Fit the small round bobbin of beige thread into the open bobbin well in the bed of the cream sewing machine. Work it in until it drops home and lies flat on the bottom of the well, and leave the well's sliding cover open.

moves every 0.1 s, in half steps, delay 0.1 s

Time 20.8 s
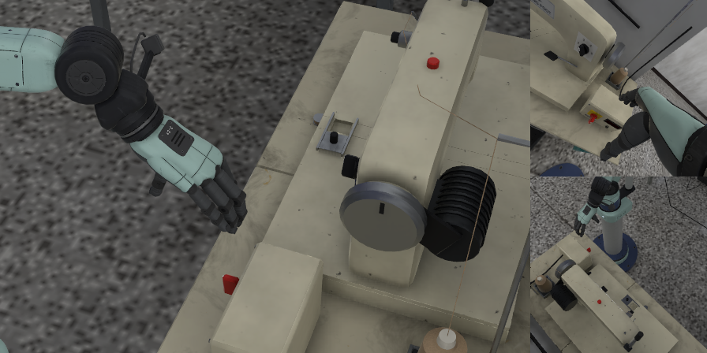C547 R479717443500600500594500465096t515488623i521606624m504606625r487607622l472604602e357654447

hold
Rm500498500
Ri498500500m500481499r500489501l500498501
Ri496500500m500456485r500458494l502476507
Ri495500500m502446462r502437467l506446496
Rm502461457r503451448l507440468
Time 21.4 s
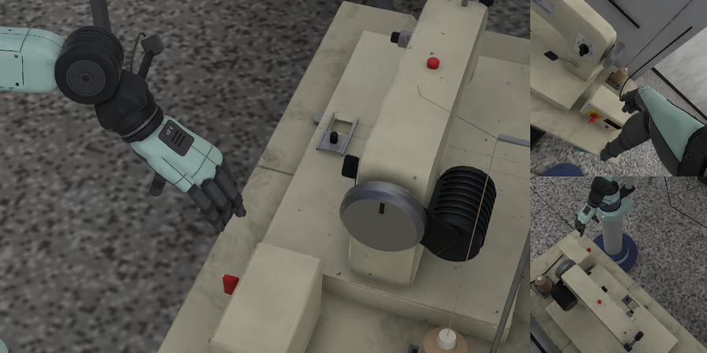C547 R479717443500600500594500465085t515488623i518605624m504570616r487575619l473587608e357654447

Ri498500500m502484471l505464455
Rl501491466
Rm500499494l500501485
Rt500501500i500499500m500500495r500501495
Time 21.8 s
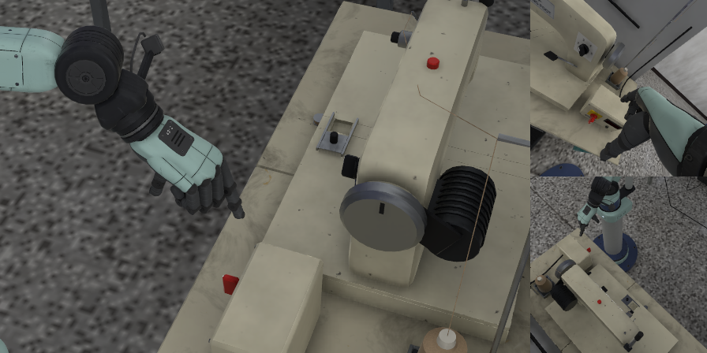C547 R479717443500600500594500465072t515488623i515605624m506543579r490539571l479538563e357654447

R503502511498496499500t500512501i500489501l500500497
R509506530496490498500t500515501i500487501
R519514555495480497500t500514501i500485501
R527520577492474498500t500513500i500486500
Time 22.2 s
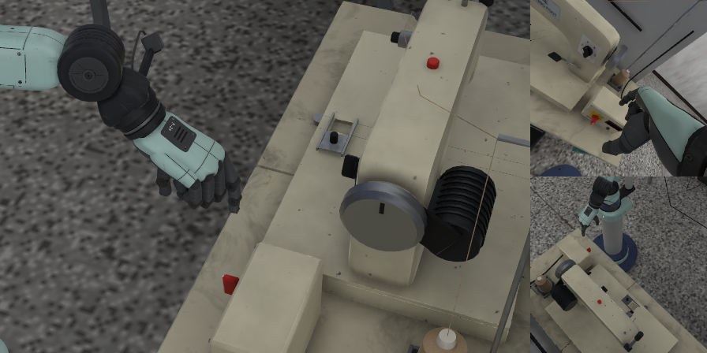C547 R480717446501600499595499469053t515501624i515593625m506544574r490540566l478539560e357653447

R534524595490466497500t500513500i500487500
R537526605491462495500t500513500i500488500
R539528611491460495500t500510500i500495500e553494507
R540530613489460494500t500502500i500495500
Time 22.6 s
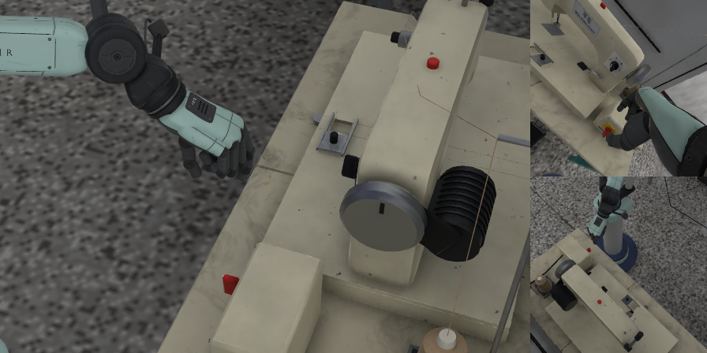C547 R486722462503600493599496489029t515516625i515576625m506544574r490540566l478539559e364651444

R540532613489460494500t500502500
R540534613489458494500t500502500i500496500
R540534613489458494500t501518496i501483496m500500498r500500498l501501498
R540536613489458494500t500508499i500492499m500500499r500500499l501500500
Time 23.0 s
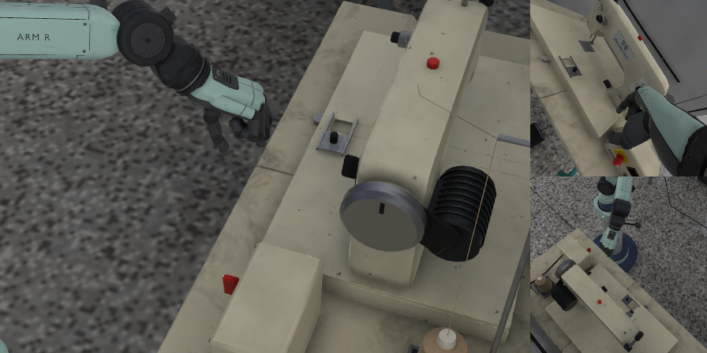C547 R495728485509599486598494518017t515524624i516568625m506543573r490540566l479539559e376653454

R541538612489460494500t499497501i499505501m500500501r500500501
R542540610489460494500t499491502r500500501l500500501
R542542610489458494500
R540544609491458495500e558536553
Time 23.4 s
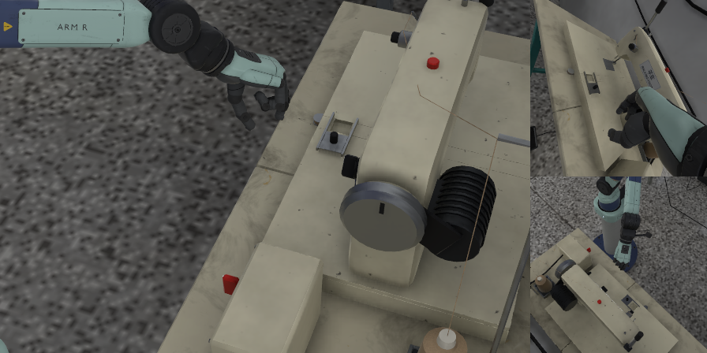C547 R502735505516597482590493543022t515522625i515572625m506543574r490540566l479539559e386658464

R541546607491458495500e553546562
R539550606489460494500e549556571
R540552605489460494500e549562571
R540556605489458494500e550568569
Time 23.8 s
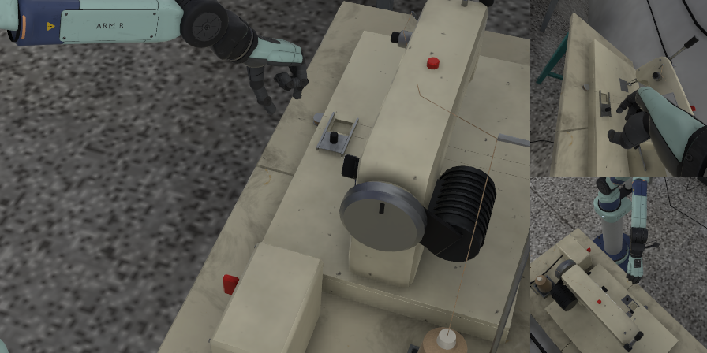C547 R509742521522596481579494562022t515521625i515573626m506543574r490540566l479539559e393665473

R542560601489458494500e552574565
R541566598489458494500e552580564
R538570588491460495500e549580557
R533570576491464495500e545578548
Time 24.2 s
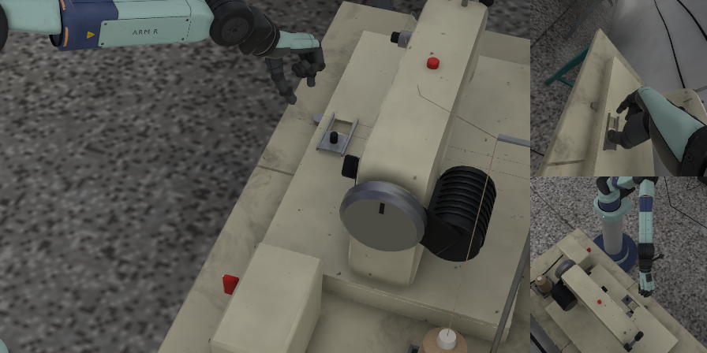C547 R517753539529594480560498580022t515521625i515573626m506543574r490540566l479539559e402678485

R527560557494472495500e536568539
R520548540496480495500e524556531
R512534524499488497500e513542523
R506522514500494500500e505528516
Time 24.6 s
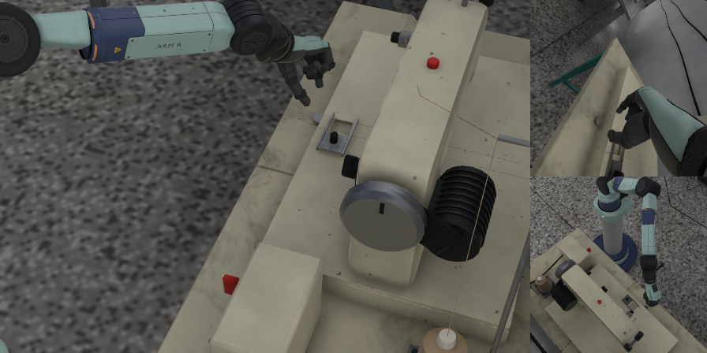C547 R522763549535592482546500589022t515521625i515573626m506543574r490540566l479539559e409691492

R503510506e501518512
R501506503e497514510
Re496510507
hold
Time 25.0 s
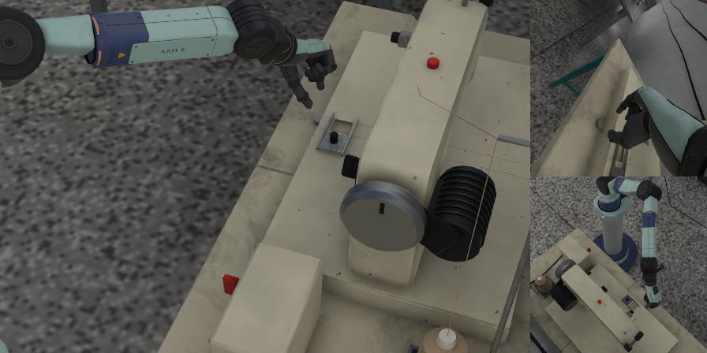C547 R522765550535592482545500589022t515521625i515573626m506543574r490540566l479539559e410695495

hold
R500502500499500497500
R500516500494496486500
R497532501489492474500
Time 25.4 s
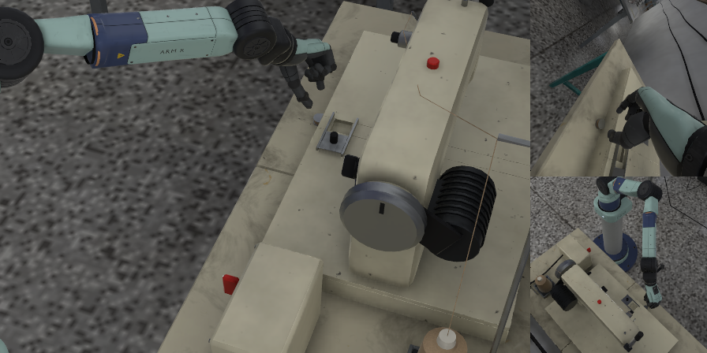C547 R522765551537591482544500590022t515521625i515573626m506543574r490540566l479539559e409696496

R498546499484490467500
R499548497484490462500
R503546495484490462500
R503542495485492468500
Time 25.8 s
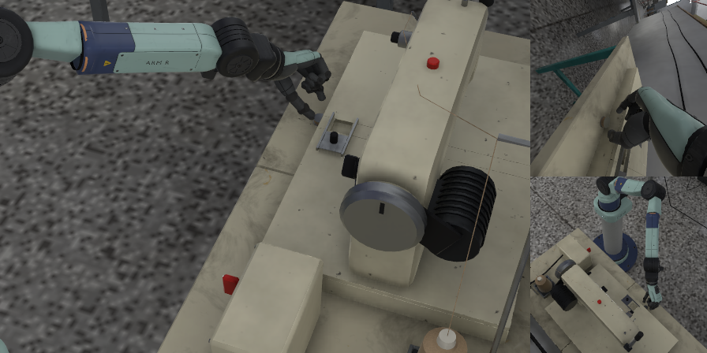C547 R523772550555580477539500592022t515521625i515573626m506543574r490540566l479539559e404698499

R506536497491496479500
R506526497
R506516497
R504510497
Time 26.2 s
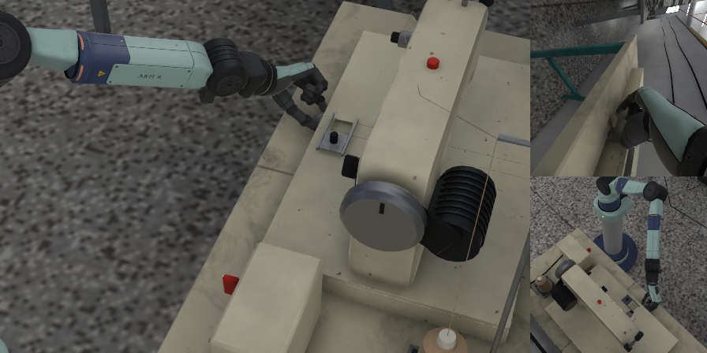C547 R524778549565572474537500593022t515521625i515573626m506543574r490540566l479539559e402701501

hold
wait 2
Rt501506500i500494500
hold
Ri500494500
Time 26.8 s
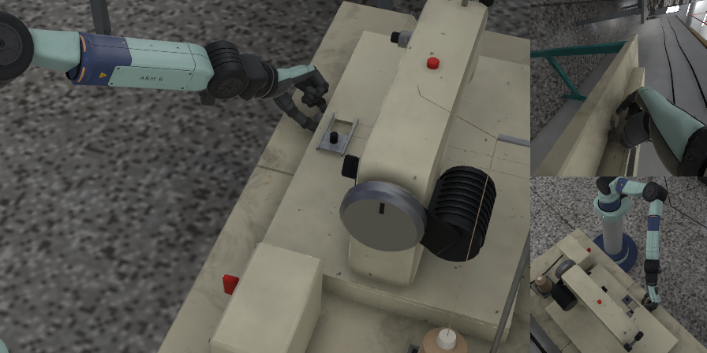C547 R525779549565572474537500593021t514522625i515572626m506543574r490540566l479539559e403701501

Rt500505500i500494500
R502502501t501505500i501494500
Rt501505500i501493500
Rt501501499i501496499
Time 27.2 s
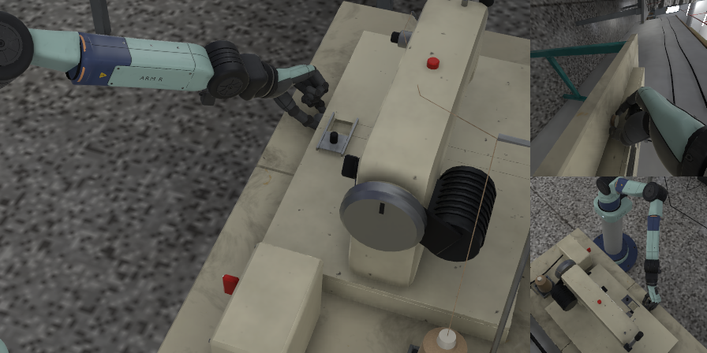C547 R525778549565572474537500593011t515528625i515565626m506543574r490540566l479539559e403701501

Rt501505498i501493498m500500499
Rt501510497i502490496m500500497r500500497l500500498
Rt501513497i502487496
R498498499m500500497r500500497l501500497
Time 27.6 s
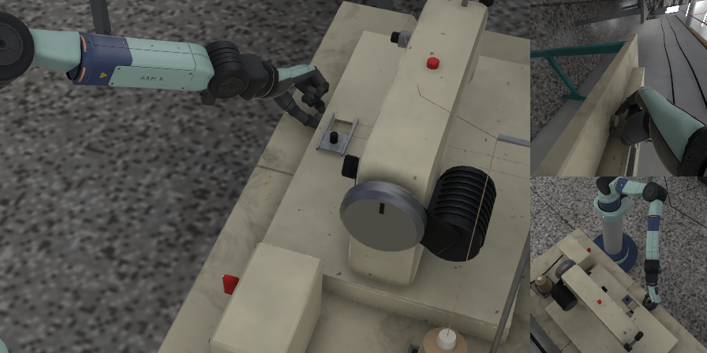C547 R525778549565572474537500593010t515529624i515563625m506544573r490540565l479539559e403701501

R498490499i501488497m500500497r500500497
R496474500m500500497r500500497l501501498
R495454502t501508498i501492498m500500497r500500497l500500498
R495440502t501505499i501495499m500500497r500500497l500500498
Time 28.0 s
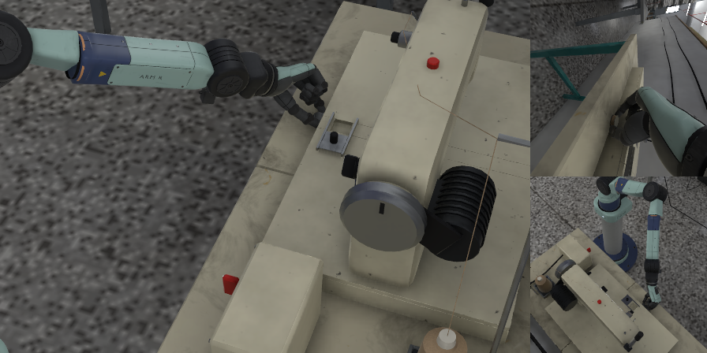C547 R524777549564572474537500593009t515529624i515563626m506544569r490540561l479540556e402701501

R499432497500502500500m500500497r500501498l500501498
R508436489500508500500l500501499
R519448476500514500500m500501500r499502500
R530466459500520500500
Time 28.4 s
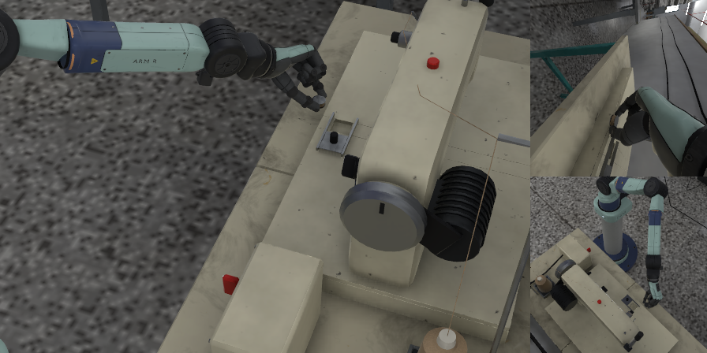C547 R524766549564572474538500592010t515529624i515564626m506544566r491541559l479540553e399698500

R536484449500524500500
R535500446500526500500
R532512451498524499500
R524516463498518499500
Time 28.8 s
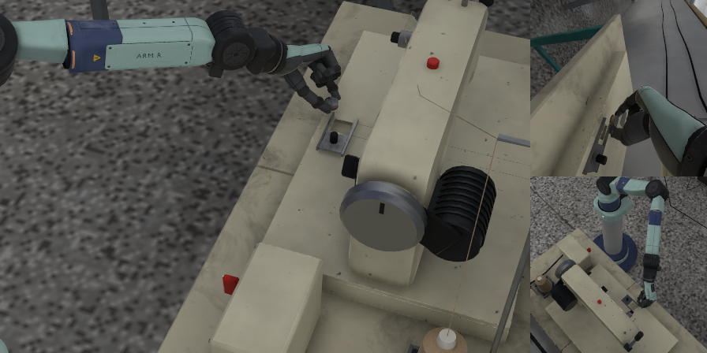C547 R530762540560572465550500586011t515529624i515564626m506545566r490542559l479541553e398703503

R517516475498512499500
R509510487
hold
hold
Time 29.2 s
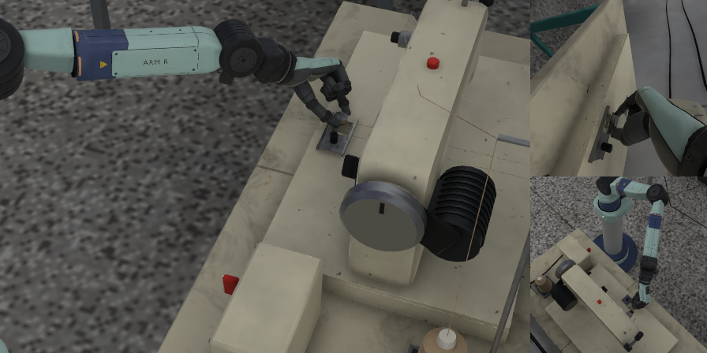C547 R533764535556572459558501581011t515529624i515564626m506545566r490542559l479541553e400708505

hold
R500502500
R502506501
R502510501
R502512501
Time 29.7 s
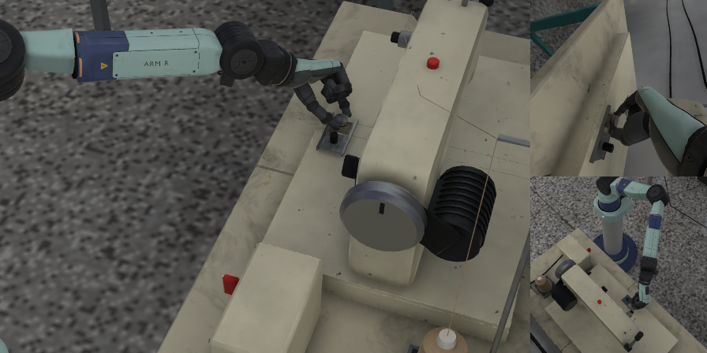C547 R533765534557572459558501581011t515529624i515564626m506545566r490542559l479541553e400709505

R500512500
R500510500
R500508500
R500506500
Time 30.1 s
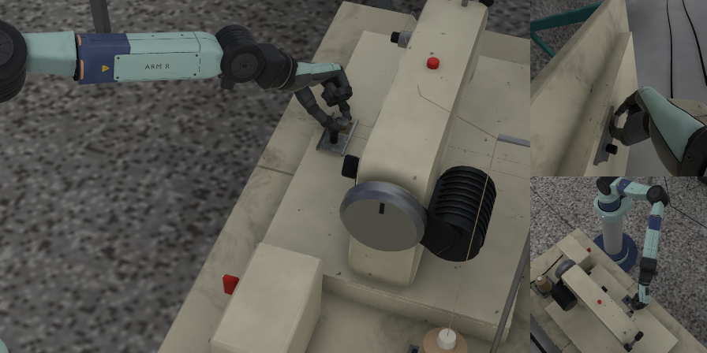C547 R533767534557572459558500581011t515529624i515564626m506545566r490542559l479541553e400709505

hold
hold
R500504500t500503499i500497499
Rt501500500i501500500
Rt500498500i500502500
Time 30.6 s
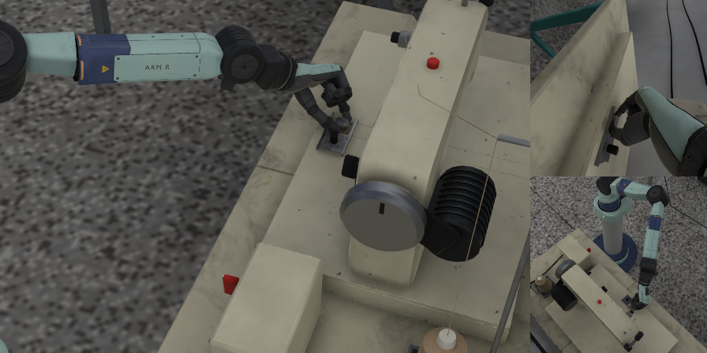C547 R533767535557572459558500581011t515528624i515564626m506545566r490542559l479541553e400709505

Rt500496500i500505500
Rt500490500i500511500m500500502r500500502l500500502
Rt500489500i500512500m500498504r500500503l500500503
Rt500488500i500510500m500499505r500501503l500500503
